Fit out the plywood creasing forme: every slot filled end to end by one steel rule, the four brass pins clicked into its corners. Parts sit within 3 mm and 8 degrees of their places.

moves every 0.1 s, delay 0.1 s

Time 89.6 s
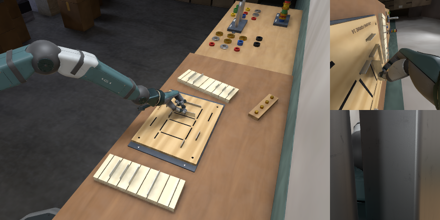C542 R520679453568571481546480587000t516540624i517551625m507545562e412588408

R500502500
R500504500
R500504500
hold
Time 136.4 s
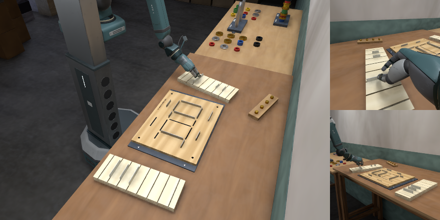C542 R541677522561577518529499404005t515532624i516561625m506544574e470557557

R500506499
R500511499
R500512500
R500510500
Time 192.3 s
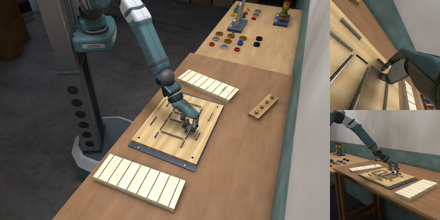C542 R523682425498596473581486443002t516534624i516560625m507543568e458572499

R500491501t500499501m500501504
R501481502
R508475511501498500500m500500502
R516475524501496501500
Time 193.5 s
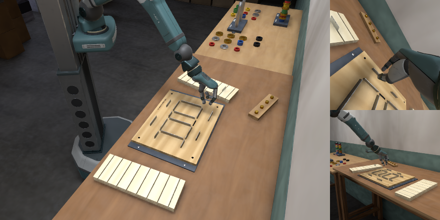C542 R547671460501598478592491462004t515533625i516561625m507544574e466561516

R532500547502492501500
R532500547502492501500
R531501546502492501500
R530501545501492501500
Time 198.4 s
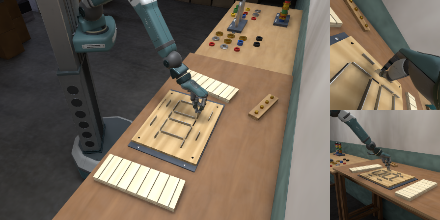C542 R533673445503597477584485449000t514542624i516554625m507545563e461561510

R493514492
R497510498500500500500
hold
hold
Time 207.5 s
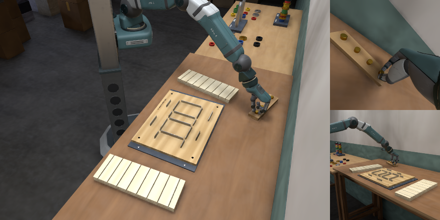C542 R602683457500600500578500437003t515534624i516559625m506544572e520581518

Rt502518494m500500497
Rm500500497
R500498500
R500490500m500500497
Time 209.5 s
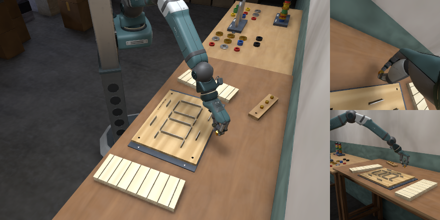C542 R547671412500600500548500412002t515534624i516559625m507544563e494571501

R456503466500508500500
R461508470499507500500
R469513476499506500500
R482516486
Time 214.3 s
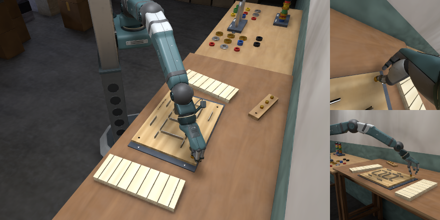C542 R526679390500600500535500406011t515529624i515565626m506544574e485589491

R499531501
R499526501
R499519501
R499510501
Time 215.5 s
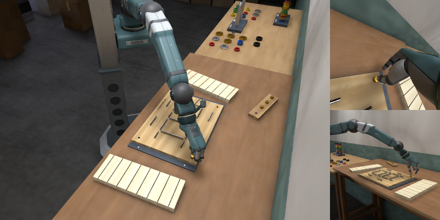C542 R526678390500600500535500406011t515528625i515565626m506544574e485588491

R504491504
R509484508500498500500i500502500
R520483518500496500500
R530488527500494500500
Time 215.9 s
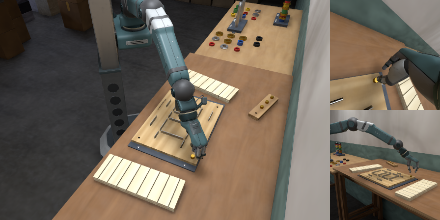C542 R528674391500600500536500407014t515527625i515566626m506544574e486584492

R537493533500493500500
R541497536501492500500
R542499537501492500500
R542500537500492500500
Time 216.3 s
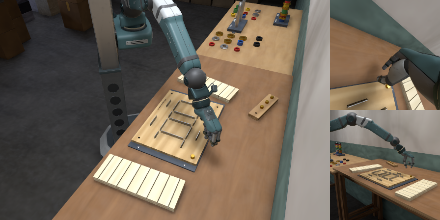C542 R543671405500600500545500411014t515526625i515567626m506544574e492575498

R542501537500492500500
R542500537500491500500
R542500537500491500500
R542500537501492500500
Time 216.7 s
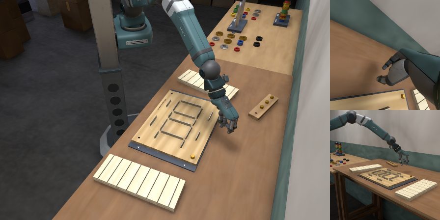C542 R560671420500600499556500417014t515526625i515567626m506544574e500571504

R542500537501492500500
R542500537500491500500
R542500538500491500500
R542500538500492500500
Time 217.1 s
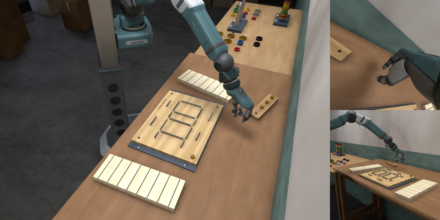C542 R575671434500600500564500424014t515526625i515567626m506544574e507570511

R542500537500492500500
R542500537500491500500
R542501537500491500500
R540503537500492500500
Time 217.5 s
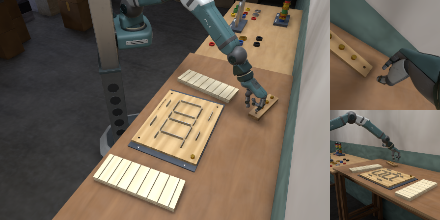C542 R593671449500600500574500433014t515526625i515567626m506544574e515571517

R535508532500494499500
R527513525500495499500
R516517515500497500500
R507517506
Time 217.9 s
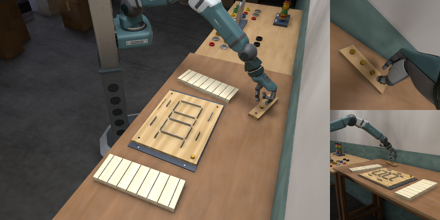C542 R609674464500600500581500442014t515526625i515567626m506544574e522577523

R502511502
hold
hold
hold
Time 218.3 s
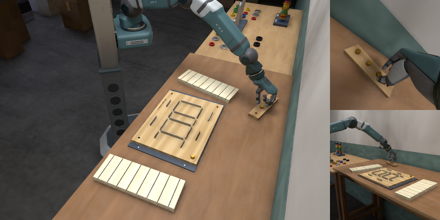C542 R611679466500600500582500443014t515526625i515567626m506544574e523581523

R500504499
R500508499
R500509499
R500507500
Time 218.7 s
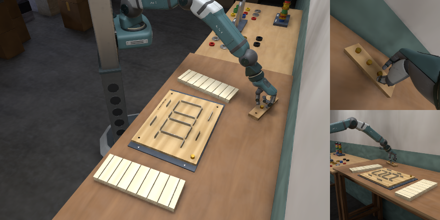C542 R611681466500600500582500443014t515526625i515567626m506544574e524582522

R499504500
hold
R500500500
Rt501507500i500495500
hold
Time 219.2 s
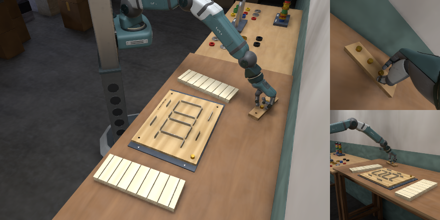C542 R611683466500600500582500443014t515526625i515567626m506544574e524583522

Rt500507500i500494500
Rt500506500i500494500
Rt500501500i501494500
Rt500505498i500496498
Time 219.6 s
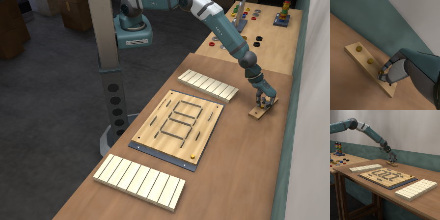C542 R611683466500600500582500443005t515533625i516562626m506544574e524583522

Rt501512496i502490496m500500497
Rt502520493i503484494
Rt502520493i503483494m500500497
Ri503482493m500500497
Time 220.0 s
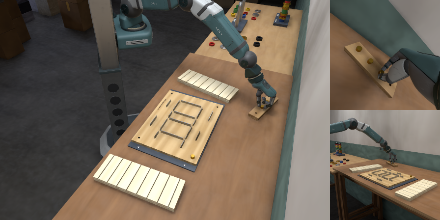C542 R611683466500600500582500443003t515534624i516560625m506544572e524583522

Ri502482493m500500497
Rm500500497
Rm500500497
R500498500
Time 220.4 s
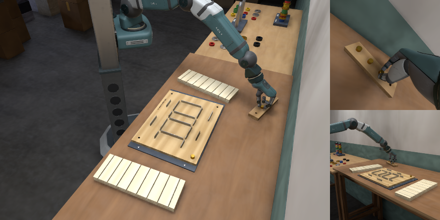C542 R611683466500600500582500443002t515535624i516560625m506544569e524583522

R500490500m500500497
R498481499
R487475496500502500500m500500497
R474474492500504500500
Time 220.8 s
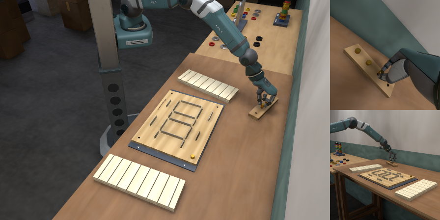C542 R611679465500600500582500443002t515535624i516560625m506545566e523580522

R460482487500505500500m500501497
R451492484500507501500
R447498482500508501500
R447499482500508500500
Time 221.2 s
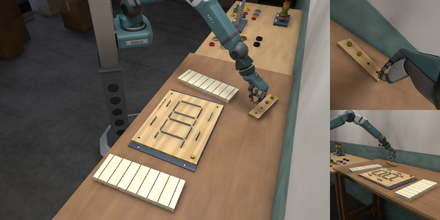C542 R595671461500600500577500437003t515535624i516560625m506545563e515567521

R446500482500508500500
R446500482500509501500
R446500481501509501500
R446500481500509501500
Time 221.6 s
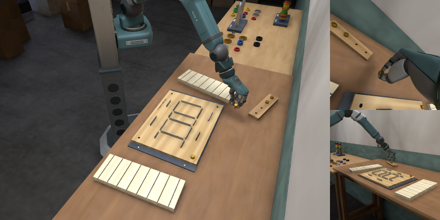C542 R573671453501600500569499427003t515535624i516560625m506546562e505558518

R446500481500509501500
R445500482500510501500
R446500481500510500500
R445500481500510500500
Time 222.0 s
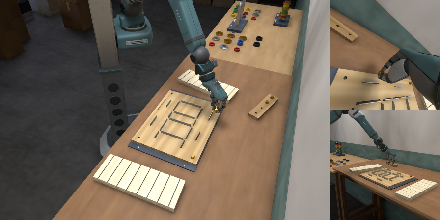C542 R553671446500600500560500420003t515535624i516560625m506546562e496553515

R445500481500510501500
R445500481500510501500
R446500482500511500500
R446499482500511500500
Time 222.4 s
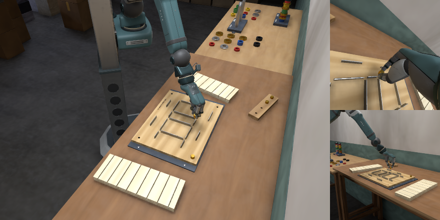C542 R530671439500600500547500412003t515535624i516560625m506546562e486550512

R445500482500511501500
R444500481500511501500
R445500481500511500500
R445500482500511500500
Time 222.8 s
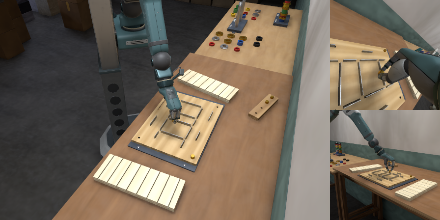C542 R505671430500600500530500405003t515535624i516560625m506546562e476549509

R445501482500510501500
R447503483500510501500
R453508485500509500500
R462513488500507500500
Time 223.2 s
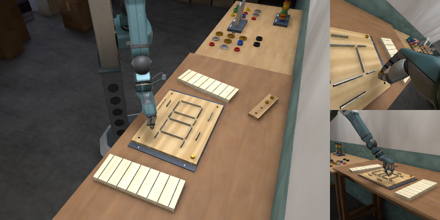C542 R485671423500600500517500401003t515535624i516560625m506546562e466550505

R477516493
R490517497499501500500
R497511500
R499503500500500500500
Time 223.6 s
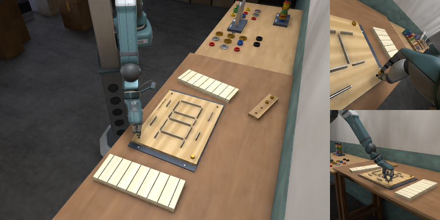C542 R472677419500600500508500400003t515535624i516560625m506546562e462555501

R499500500
hold
hold
R500501501
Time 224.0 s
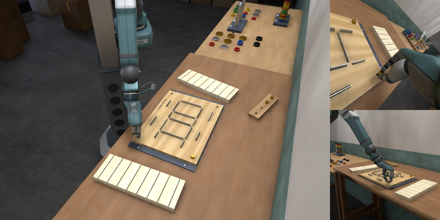C542 R472679419500600500508500400003t515535624i516560625m506546562e462556500

R500502502
R500503501
R501503500
R501503500
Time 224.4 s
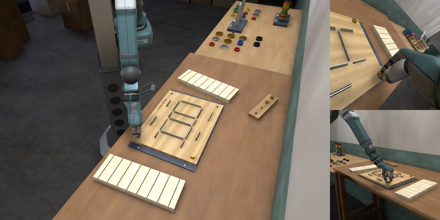C542 R472680419500600500508500400003t515535624i516560625m506546562e462556500

R500503500
R500505500
R500508500
R500509501t503518493
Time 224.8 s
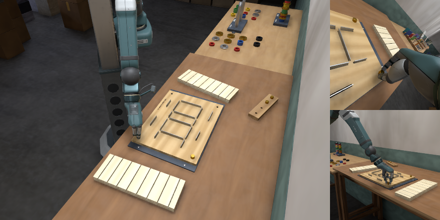C542 R472681419500600500508500400003t515535624i516560625m506546562e462557499

R500508501
hold
hold
R500503501
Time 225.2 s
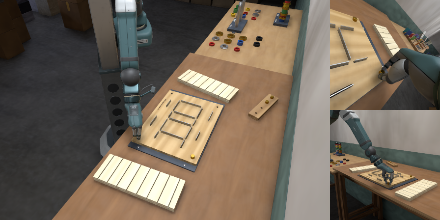C542 R472682419500600499508499400003t515535624i516560625m506546562e462558499

R500500501
R500500501
hold
hold
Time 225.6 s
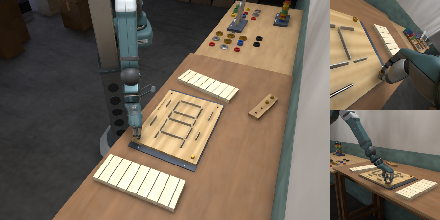C542 R472682419500600500508500400003t515535624i516560625m506546562e462558499

Rt502509497i502491497
Rt499500500i500499500
Rt500498500i500502500
Rt500496500i499504500
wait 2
Rm500499503
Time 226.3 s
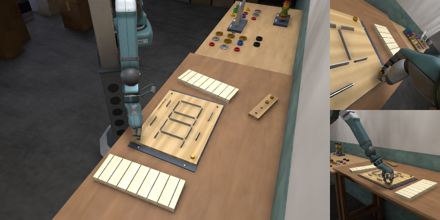C542 R472682420500600500508500400007t515532624i515563626m506546562e462558499

Rt500499500m500500504
R500497499m500499505
R500492500t500498501m500499508
R500490499
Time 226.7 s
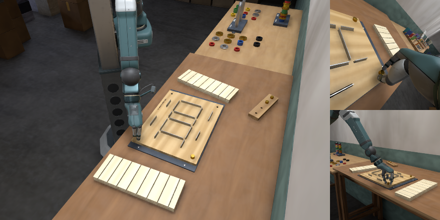C542 R472681419500600500508500400010t515530624i515565626m506544567e462558499

R501491496t500499500m500501504
R501495491m500500502
R502499488m500500502
R501500490
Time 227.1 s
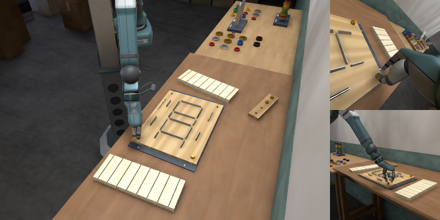C542 R472678417500600500508500400011t515529624i515565626m506544572e462556500

hold
Rm500500501
R500500500
hold
R500501500
R500503499
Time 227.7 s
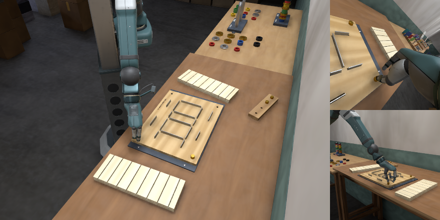C542 R472678415500600500508500400010t515529624i515565626m506543574e462558499

R500511499
R500522500
R500527501
R500525501
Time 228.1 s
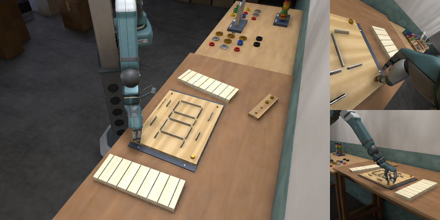C542 R473680414500600500508500400011t515528624i515565626m506543574e462560498

R500521501
R499514501t500501502
R499505501t501501502
R499496501
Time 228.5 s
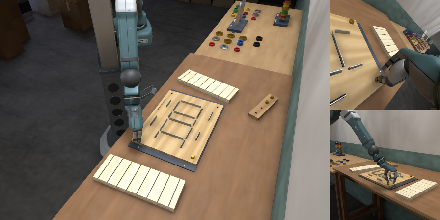C542 R473680415500600501508501400010t514529623i515565626m506543574e462560498

R499492500t502499502
Rt501499501
Rt500499500
Rt500500499
